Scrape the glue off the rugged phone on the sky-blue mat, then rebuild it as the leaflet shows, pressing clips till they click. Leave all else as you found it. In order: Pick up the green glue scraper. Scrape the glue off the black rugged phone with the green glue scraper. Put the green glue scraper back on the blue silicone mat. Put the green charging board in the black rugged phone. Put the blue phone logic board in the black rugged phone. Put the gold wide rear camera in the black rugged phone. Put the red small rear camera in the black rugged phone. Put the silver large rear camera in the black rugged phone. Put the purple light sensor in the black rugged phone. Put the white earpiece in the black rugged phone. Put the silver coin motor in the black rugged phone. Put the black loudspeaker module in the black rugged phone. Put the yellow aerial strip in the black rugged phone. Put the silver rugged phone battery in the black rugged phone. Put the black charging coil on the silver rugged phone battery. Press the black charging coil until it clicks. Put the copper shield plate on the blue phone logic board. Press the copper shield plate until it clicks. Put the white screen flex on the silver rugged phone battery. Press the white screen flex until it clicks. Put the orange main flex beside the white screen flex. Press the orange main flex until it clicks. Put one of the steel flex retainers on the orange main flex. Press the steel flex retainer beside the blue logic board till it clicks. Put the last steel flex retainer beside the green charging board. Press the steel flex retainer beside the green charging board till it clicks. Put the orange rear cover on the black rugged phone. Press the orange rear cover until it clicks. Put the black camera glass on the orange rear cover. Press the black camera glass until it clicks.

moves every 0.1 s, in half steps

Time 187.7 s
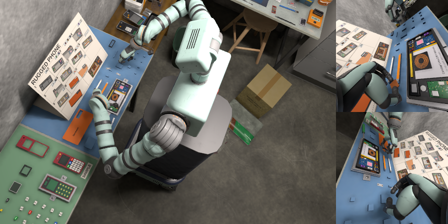C567 R506860461501600500411501455005t514527591i515552592m505536562e583800515 L475868410499600500523500403008t514476591i515448592m505464558e499830315

L574494555500554500500
L577496558500560500500e465486550
L578498560501560497500e464480557
L573500553501552497500e473486559
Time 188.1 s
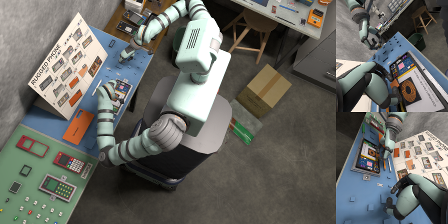C567 R506860461501600500411501455005t514527591i515552592m505536562e583800515 L492868422499600500480500402008t514476591i515448592m505464558e492828326

L564500547500542500500
L547504534500528500500
L531506521502518499500
L517504508
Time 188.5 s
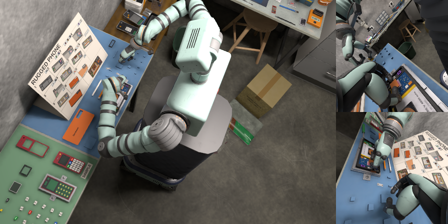C567 R506860461501600500411501455005t514527591i515552592m505536562e583800515 L501870429499600500461500408007t514476591i515448592m505464558e491827335

hold
L501498497500500500500
hold
hold
L500498500497500499500
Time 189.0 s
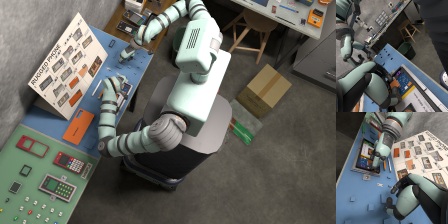C567 R506860461501600500411501455005t514527591i515552592m505536562e583800515 L501870429499600500461500408007t514476591i515448592m505464558e491827336

L500502500495502498500
L502504499
L502504499
hold
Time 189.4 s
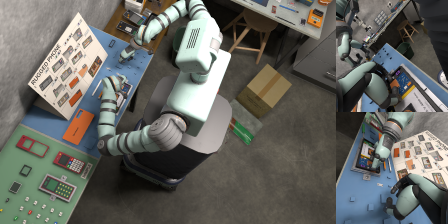C567 R506860461501600500411501455005t514527591i515552592m505536562e583800515 L501871430500600498460498408007t514476591i515448592m505464558e490827337

hold
Li500502499m500500499
Lt500499500i500501500
Lt500501500i500499500m500500501
Lm500500501
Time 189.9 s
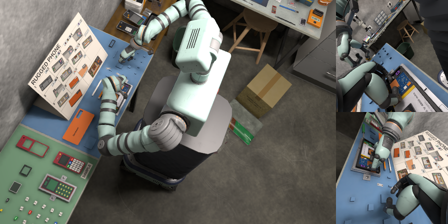C567 R506860461501600500411501455005t514527591i515552592m505536562e583800515 L501871430500600498460498408008t514476591i515448592m505464557e491827337

Lt500502500i500498500
Li500496500m500500502
Lm500500503
Lm500500503
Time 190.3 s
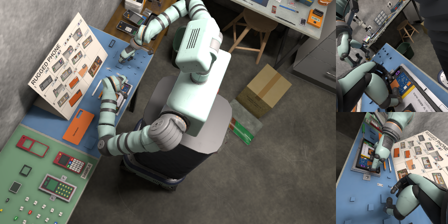C567 R506860461501600500411501455005t514527591i515552592m505536562e583800515 L501871430500600498460498408012t514478591i515443592m505464561e491827337

hold
Lm500500501
L501496497
L501492497m500500501
L501488497
L499486498502500499500
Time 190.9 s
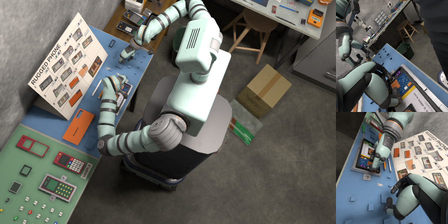C567 R506860461501600500411501455005t514527591i515552592m505536562e583800515 L501871429500600498460498408012t514478591i515443592m505464562e490827337

L499486498504498500500
L499494498
L502502499
L502502499
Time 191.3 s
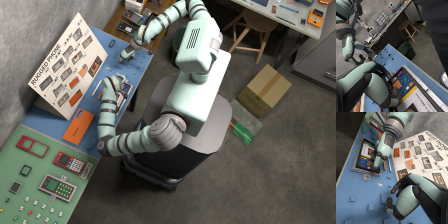C567 R506860461501600500411501455005t514527591i515552592m505536562e583800515 L501870430500600500461500408012t514478591i515443592m505464562e490827336

hold
L501498497
hold
Lt500498500i500502500
Lt500495500i500505500
Li500505500
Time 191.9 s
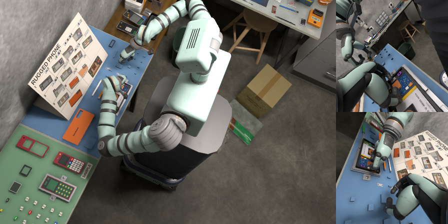C567 R506860461501600500411501455005t514527591i515552592m505536562e583800515 L501870430500600500461500408009t514476591i515445592m505464562e491827336

Li500505500
Lt500498500i500505500
Li501505500
Lt500498500i501506500
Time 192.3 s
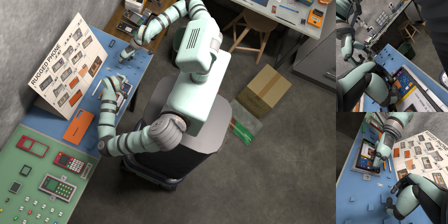C567 R506860461501600500411501455005t514527591i515552592m505536562e583800515 L501870430500600500461500408003t514473591i515450592m505464562e491827336

Lt500498500i501506500
Lt500496500i500505499
Lt500496500i500503499
Lt500496499
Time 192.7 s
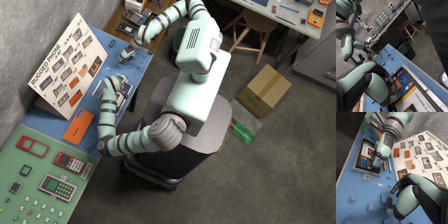C567 R506860461501600500411501455005t514527591i515552592m505536562e583800515 L501870430500600500461500408000t514470591i516457592m505464562e491827336

L501500497t500495500
L502502499
L502502499t500499499i500501499
L501502497501502502500t501498498i501504498m500500498
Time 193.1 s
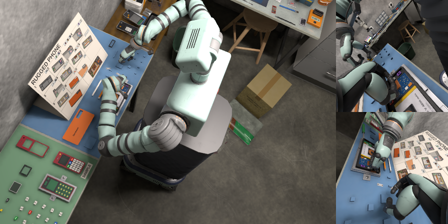C567 R506860461501600500411501455005t514527591i515552592m505536562e583800515 L501871430500600500461500408000t514466591i516456592m505464562e491828337

L501504497
L499508498m500500497
L500510500t500498499
L501512497t501490494i501509494m500500498
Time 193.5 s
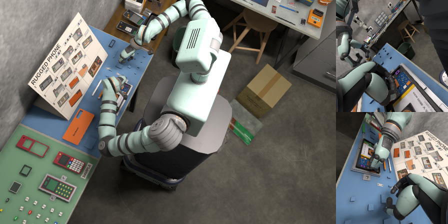C567 R506860461501600500411501455005t514527591i515552592m505536562e583800515 L501872430500600500460500408000t515467590i517458591m505464560e491828337

L501516497t503480486i504517486m500500498
L501520497t506473478i506523477m500500497
Lt505474479i505522478
Li506522479m500500497
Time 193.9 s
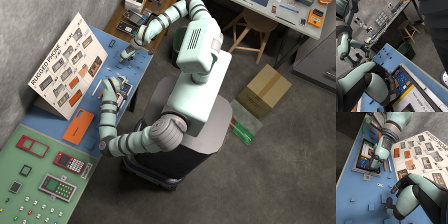C567 R506860461500600500411501455005t514527591i515552592m505536562e583800515 L501872430500600501460501408000t515466589i517459590m505464556e492828337

L499512498
L501504497m500500498
L501494497m500499498
L499486498i506523477
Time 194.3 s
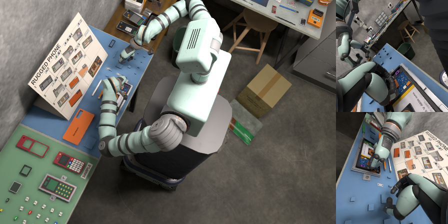C567 R506860461501600500411501455005t514527591i515552592m505536562e583800515 L501872430500600500460500408000t514465590i516458591m505464554e491828337

L501484497i506522477m500499499
Lt505479484i505519484
Lm500500501
Lt504479484
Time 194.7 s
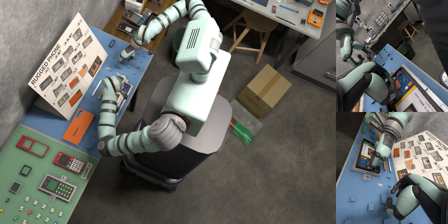C567 R506860461501600500411501455005t514527591i515552592m505536562e583800515 L501870430500600500460500408000t514465590i516458591m505462553e491827336

Lt504482487i504516487
L500498500t504483488i504515488m500500501
Lt503485489i503513489m500499498
Lt503486489i504512489m500500498
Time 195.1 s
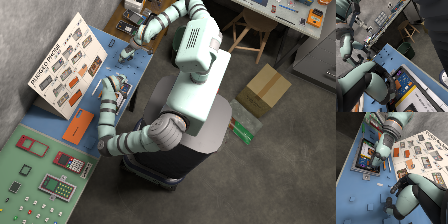C567 R506860461501600500411501455005t514527591i515552592m505536562e583800515 L501870430500600500460500408000t514465591i516458591m505463554e491827337

Lt502488490i503511490m500500498
Lt502489492i503509492m500499498
L501496497t501494495i501505496m500499498
L501490497t501499498i501500499m500499498
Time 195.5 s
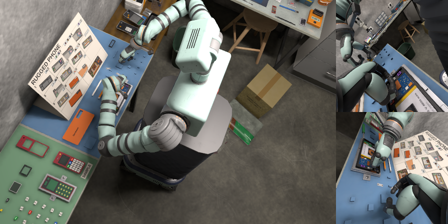C567 R506860461501600500411501455005t514527591i515552592m505536562e583800515 L501870430500600500460500408000t514465589i516458590m505461550e491827337

L500480496502498499500t500501499i501498500m500500501
L494466485502496499500t500501499m500501503
R500496496 L485458470500492500500m500502505
R493496488500504500500 L473460448500484500500t501495497i501505497m500501505
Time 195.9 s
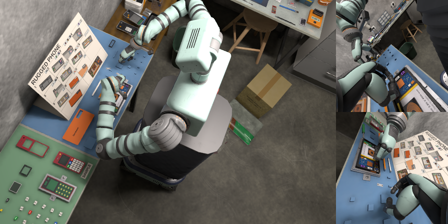C567 R506860461501600500411501455005t514527591i515552592m505536562e583800515 L499864427500600501463500407000t514467589i517456591m505463553e489826333

R482498479500512500500 L461468430500478500500t503485490i503514489
R463498464501524502500 L453482416500472500500t505478481i504520480m500500501e505486415
R447498447501536502500 L450494410500464500500t505481484i504517484m500500498
R435500436500548500500 L450498409500458500500t504484488i504514488
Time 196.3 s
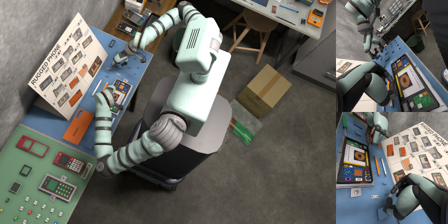C567 R496860452501600500403500475005t514527591i515552592m505536562e575809510 L488860407500600501488501401000t513465588i516457590m505463555e491823315

R429502431500558500500 L450498409500456500500t504489492i504511492m500500498
R425510428501564502500 L450498409498458501500t503493495i503507495m500500498
R425522428503562501500 L448498411498462501500t502497498i502503498m500500498e534478428
R431530432503554501500 L454498418500470500500t501502501i501498501m500500498
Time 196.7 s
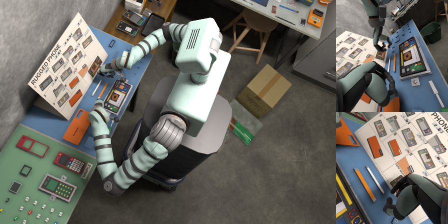C567 R479864437501600500402501520005t514527591i515552592m505536562e557825488 L476860388500600501519501402000t514465588i517457590m505463552e499820296

R441532440502542504500 L461498430500478500500t501503501i501497501m500499499
R460526458502528504500 L472498451498484501500m500500502
R476516475501518502500 L485498471498490501500t501496498i500504498m500500504
R492506491 L495498489t503484490i503515489
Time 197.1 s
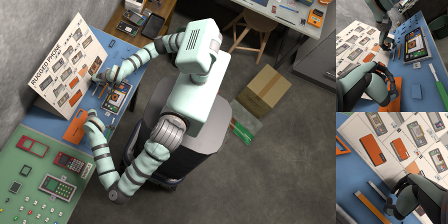C567 R471870429500600500408500538005t514527591i515552592m505536562e549830471 L471860378500600501528501404000t514467588i517456590m505463554e504817288

R499500498 Lt500503502i499497502m500501509
Re495496504 Lt500501502i499498502m500501507
hold
L502496499t500499501
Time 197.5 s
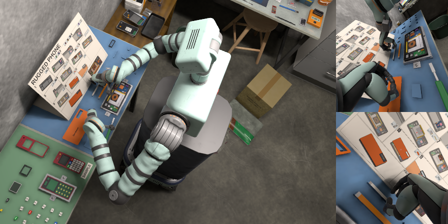C567 R471870429500600500408500539005t514527591i515552592m505536562e548830471 L470860378500600500529500404000t514467590i516455591m505464562e504817288

Lt501498498i501502498
R502498499 Lt503487491i503513490m500500498
R501502497 Lt505479482i505520481m500500497
R500506496 Lt505478482i505520481
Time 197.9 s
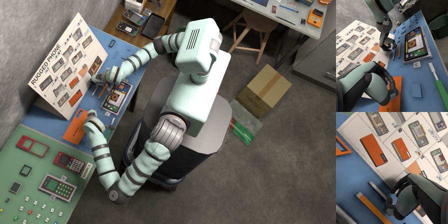C567 R471870429500600500408500539005t514527591i515552592m505536562e548830470 L470860378500600500529500404000t515465588i516457590m505464560e504817288

R500510496 Lt504482486i505516486m500500497
R501512497 Lt503486490i504513490
R501510497 Lt502490493i503510493m500500497
R502506499 Lt501495496i501506496
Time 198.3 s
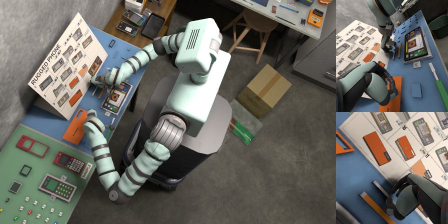C567 R470874427500600500408500539005t514527591i515552592m505536562e548830469 L470860378500600500529500404000t514464588i516457590m506464557e504817288

R503504501 Lt501499499i501501499m500500497
Lt500504501i500497501
Lm500500498
Lm500499500
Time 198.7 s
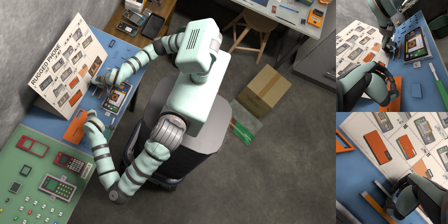C567 R470874427500600500408500539005t514527591i515552592m505536562e548830469 L470860378500600500529500404000t515468589i517454591m506464554e504817288

Lt502491494i502509494m500499501
Lt504480485i504518485
Lt505477481i506520481
R502496504 Lt504480485i505517486m500500498
Lt503484488i504514489
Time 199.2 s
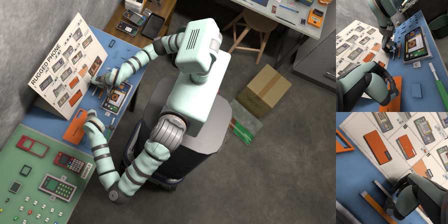C567 R470874428500600500408500539005t514527591i515552592m505536562e548830469 L470860378500600500529500404000t515465588i516457589m506463555e504817288

Lt502488491i503511492m500500498
Lt501492494i502507495m500500498
Lt500497497i501503498m500500498
Lt500501500i501498501m500499498
Rt501505500i501495500 Lt499503501i500496502m500499499
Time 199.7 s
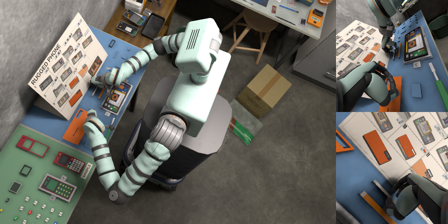C567 R470874428500600500408500539005t514527591i515552592m505536562e548830469 L470860378500600500529500404000t515466588i517457589m506462551e504817288

Lm500500502
Rt500504500i500495500 Lt500497498i500503498m500501504
Rt500503500i500495500 Lt503485490i503515490m500501505
Ri501495500 Lt505477482i505521481m500500502
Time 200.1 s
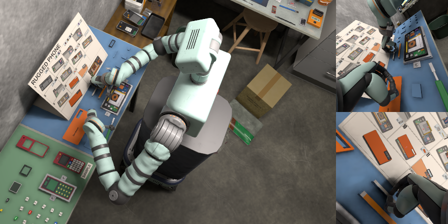C567 R470874428500600500408500539000t515531591i515547593m505536562e548830469 L470860378500600500529500404000t515465587i516457589m506463555e504817288

Rt500499499i500498499 Lm500499499
Rt500501498i500498497m500500498 Lt504482487i505516487m500500498
Rt500503498i500496498 Lt503486490i504513490m500500498
R503494501m500500497 Lt502491493i503509493m500500498
